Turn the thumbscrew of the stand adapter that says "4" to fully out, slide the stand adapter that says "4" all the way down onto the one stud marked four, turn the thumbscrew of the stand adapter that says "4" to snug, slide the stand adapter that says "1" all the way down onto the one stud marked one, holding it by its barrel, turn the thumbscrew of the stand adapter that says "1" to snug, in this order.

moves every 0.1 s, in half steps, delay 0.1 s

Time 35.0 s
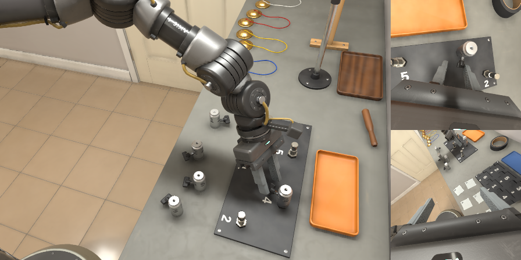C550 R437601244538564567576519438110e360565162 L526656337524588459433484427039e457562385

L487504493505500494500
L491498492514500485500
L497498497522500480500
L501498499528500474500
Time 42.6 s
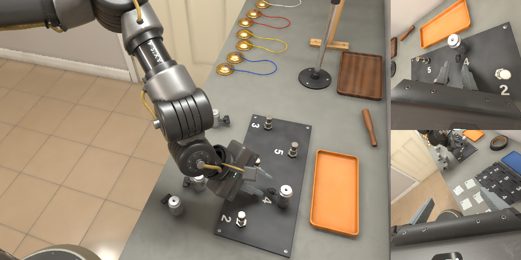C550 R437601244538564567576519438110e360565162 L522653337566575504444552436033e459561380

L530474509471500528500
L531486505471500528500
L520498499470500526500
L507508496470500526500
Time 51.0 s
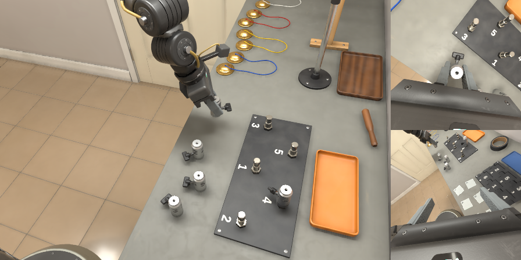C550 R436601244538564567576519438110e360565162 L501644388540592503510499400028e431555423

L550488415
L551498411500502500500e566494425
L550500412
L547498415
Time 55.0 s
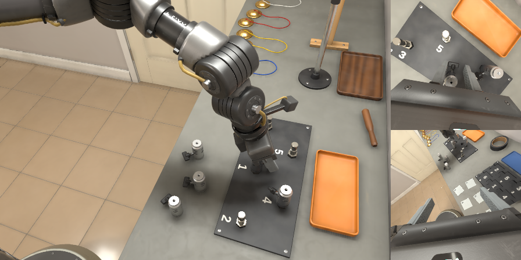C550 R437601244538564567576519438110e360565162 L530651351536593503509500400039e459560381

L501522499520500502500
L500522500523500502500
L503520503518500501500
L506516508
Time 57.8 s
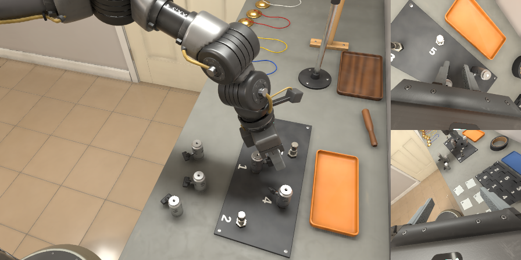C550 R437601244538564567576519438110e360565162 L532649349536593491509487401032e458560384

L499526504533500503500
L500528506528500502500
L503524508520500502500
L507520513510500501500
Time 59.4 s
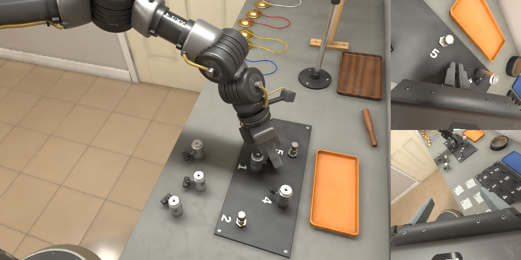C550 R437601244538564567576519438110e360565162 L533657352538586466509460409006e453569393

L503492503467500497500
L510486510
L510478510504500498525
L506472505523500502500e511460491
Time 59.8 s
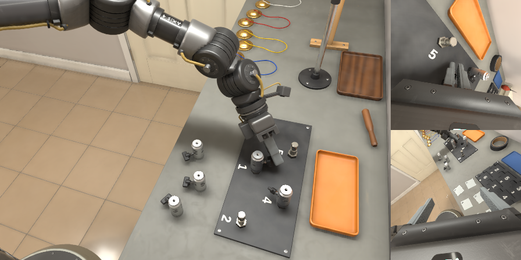C550 R437601244538564567576519438110e360565162 L534655353540576448508441419008e449572398

L497470492535500503500e521448481
L491470475538500503500
L486480471541500503500
L487492482541500503500
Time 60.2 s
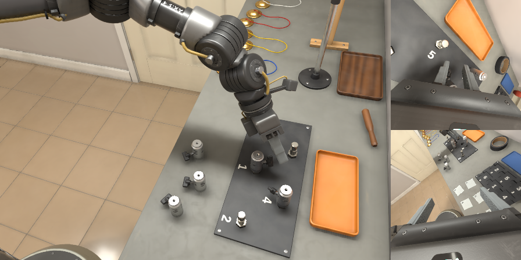C550 R437601244538564567576519438110e360565162 L534649351538585465508459409033e453564395

L490500493533500503500
L496502499517500502500
hold
hold
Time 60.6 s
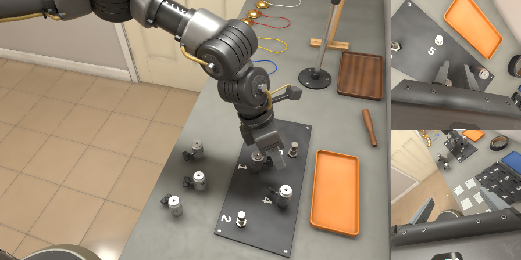C550 R437601244538564567576519438110e360565162 L532648349537592484509480402033e456560388

hold
hold
hold
hold
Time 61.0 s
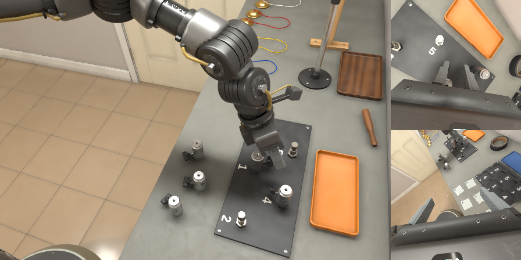C550 R437601244538564567576519438110e360565162 L532648349536592485509480402033e457560387

L500498497
hold
hold
hold
L497508500517496502500
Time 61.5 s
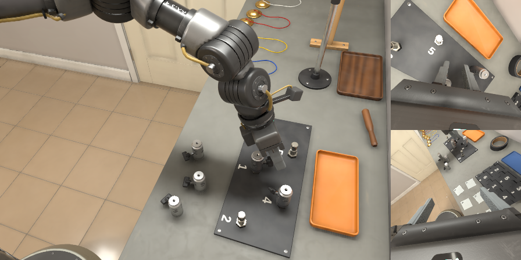C550 R437601244538564567576519438110e360565162 L532648349536592485509480402033e457560387

L497518503533492503500
L497522503537494505500
L497524506535498503500
L499528504530500503500
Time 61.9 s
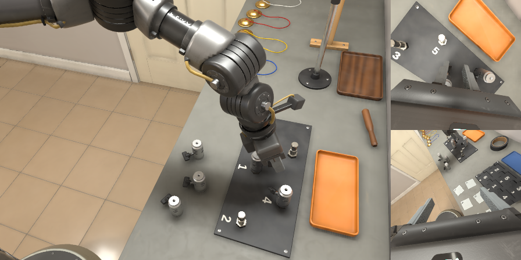C550 R437601244538564567576519438110e360565162 L532651349535594502513497401033e460560377

L500528508524500504500
L505520513514500502500
L508512515506500500476
L505506515496500499500
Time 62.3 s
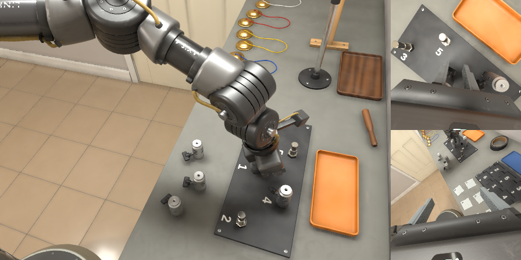C550 R437601244538564567576519438110e360565162 L532656351533593518512514402033e462563366

L500502511487500499500
L497500506476500496500
L499500499466500495500
L500498500460500496500
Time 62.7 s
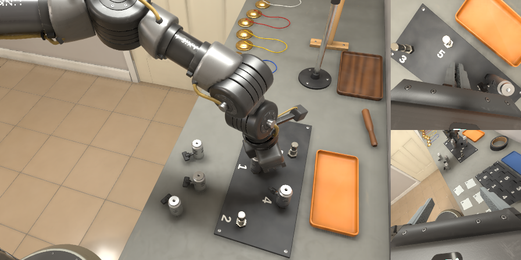C550 R437601244538564567576519438110e360565162 L532657353534594510512506401007e461564372

L500498497459500497500
L500498497459500494500
L500498494459500494500
L500498497459500494500
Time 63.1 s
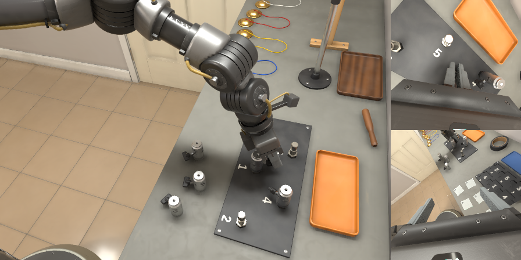C550 R437601244538564567576519438110e360565162 L533657353537591484513478403007e456565387

L500498497457502496500
L500498500457502496500
L501494501462500494500
L507488507476500496500
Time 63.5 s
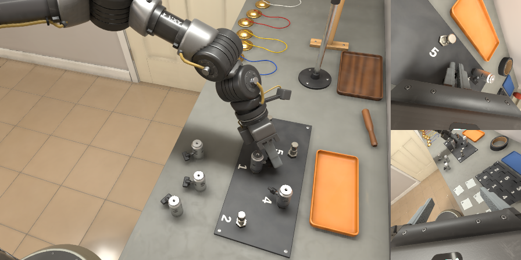C550 R437601244538564567576519438110e360565162 L533656352540581458511450414007e451570396

L512482511493500499525
L510474507513500501500
L500470500530500503500
L494468483538500506500
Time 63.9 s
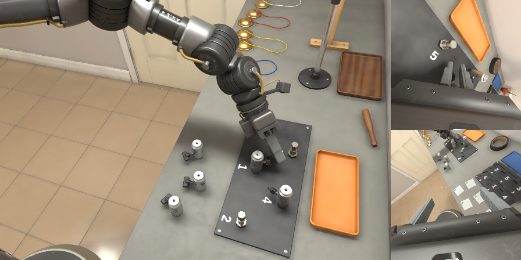C550 R437601244538564567576519438110e360565162 L534653354541578453511444418024e450570398

L488474472540500504500
L486486474540500504500
L488500486543500504500
L491510495541500506500e531482433
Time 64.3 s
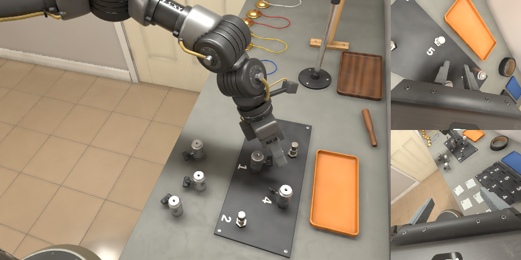C550 R437601244538564567576519438110e360565162 L532648350538589476512469406032e454562392

L494516497541500506500e529488423
L497520503540500504500
L499524504535500503500
L497530506531500505500
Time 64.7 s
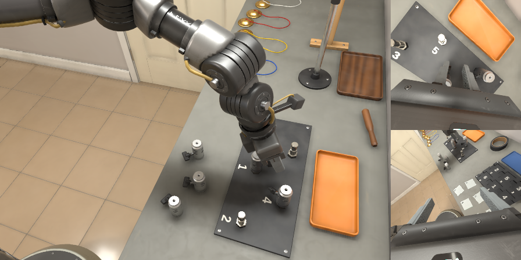C550 R437601244538564567576519438110e360565162 L531651349535594502512497401032e460560378

L500530506524500504500
L505522510514500502500
L508514515504500501477
L505506515496500499500
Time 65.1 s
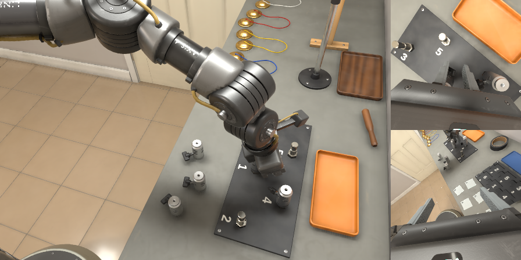C550 R437601244538564567576519438110e360565162 L532656351533593518512515402032e462563366

L500500511489500498500
L497498506476500496500
L497500500465500497500
L500500497460500496500
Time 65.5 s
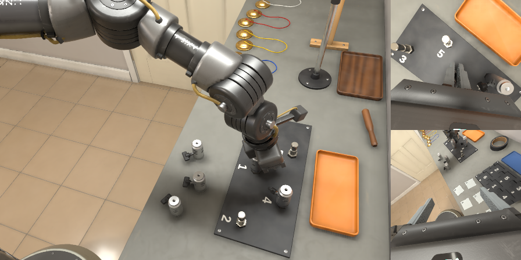C550 R437601244538564567576519438110e360565162 L532656353534593510512506401009e461563372

L501500496459500497500
L500498497460500496500
L500498497459500494500
L500498497459500494500
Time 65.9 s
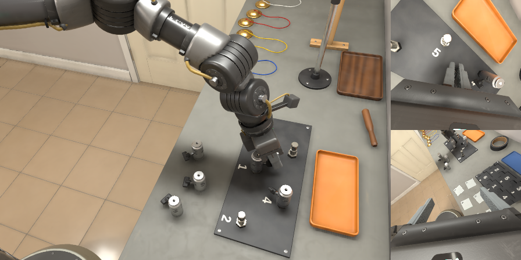C550 R437601244538564567576519438110e360565162 L532656352537591484512478403008e456565387

L499496499460500496492
L500496500465500497500
L500496500470500497500
L500496500476500496500
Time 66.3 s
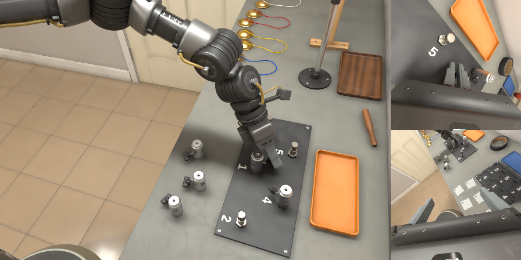C550 R437601244538564567576519438110e360565162 L532656352540582459511452413006e451569396

L500498500480500498500
L500498500
hold
hold
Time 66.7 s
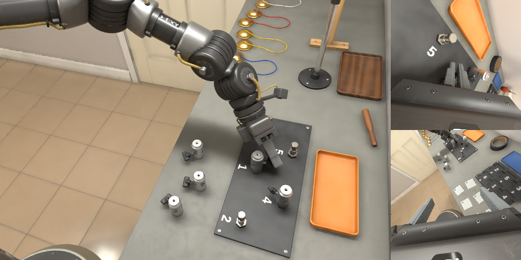C550 R437601244538564567576519438110e360565162 L532656351541576450510441420007e449572399

L500498500494500500517
hold
hold
hold
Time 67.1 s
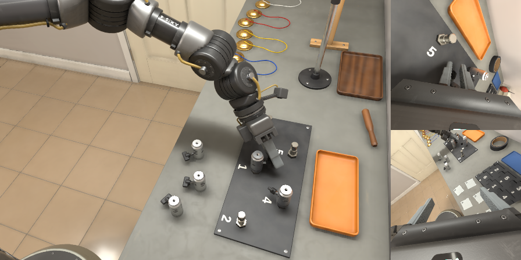C550 R437601244538564567576519438110e360565162 L533656351541575449510440420024e449572399

L493490504499500499500
L485472510
L478460515508500500500
L475456515520498499500
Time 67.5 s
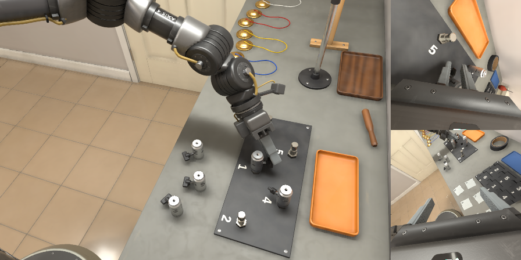C550 R437601244538564567576519438110e360565162 L531652353542575449510440420024e447571402

L475456509528498499500
L476460505533500500500
L479466502534500502540
L482466502537498502540
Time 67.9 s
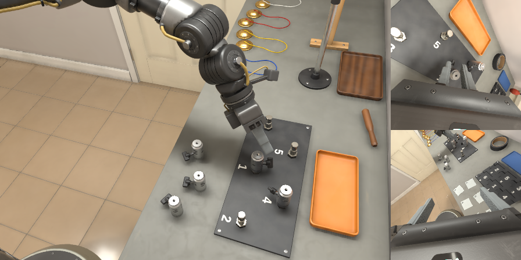C550 R437601244538564567576519438110e360565162 L525644355542584465511458410024e445562407

L480466501535498500540e518468478
L480466498535500500540e522468471
L481466496535500500540
L481466496531498499538
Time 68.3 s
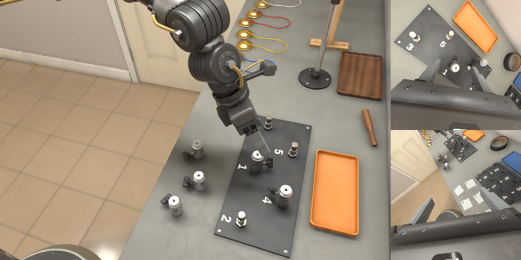C550 R437601244538564567576519438110e360565162 L521637355542590488511481402080e448556404

L484466493525498499500
L484470493521498501500
L489478495514500500500
hold
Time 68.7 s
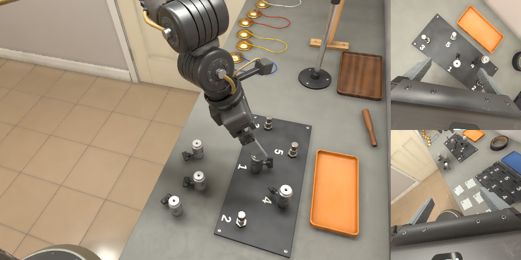C550 R437601244538564567576519438110e360565162 L518630354543590504513498401110e452552398

L497498500501500501500
hold
L500500500
hold
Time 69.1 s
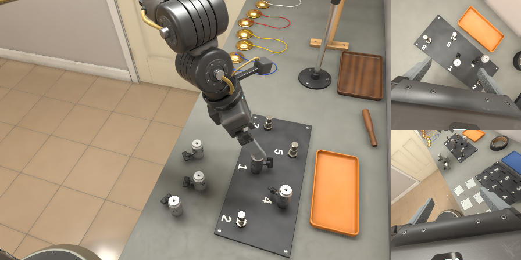C550 R437601244538564567576519438110e360565162 L518629354543590505512500401110e452551397

hold
hold
L499502501
hold
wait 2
